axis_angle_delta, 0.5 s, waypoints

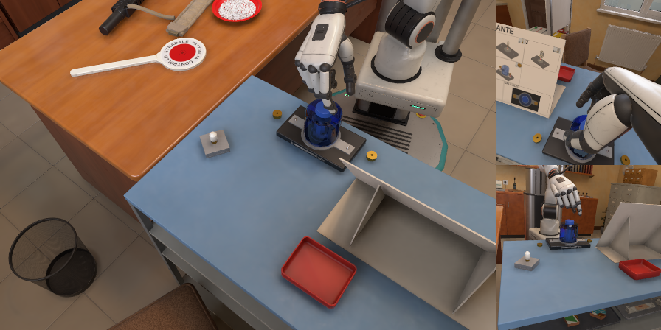R 526 -102 187, 16 41 -90, 96 -28 4, 36, tips 21 27 177, 21 106 178, 9 62 105, -14 57 94, -30 56 85. Base. Camera 1239 -5 926, -50 -26 -82, -39 92 -5

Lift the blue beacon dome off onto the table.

position: -0.5 -4.1 -0.9; rotation: 0.96 -0.15 -0.25 8.8; gripper: 3.6; thumb: 0.0 0.0 0.0; index: 0.0 -0.1 0.0; middle: 0.0 0.0 0.0; ring: 0.0 0.0 0.0; little: 0.0 0.0 0.0
base: 0.0 0.0 0.0
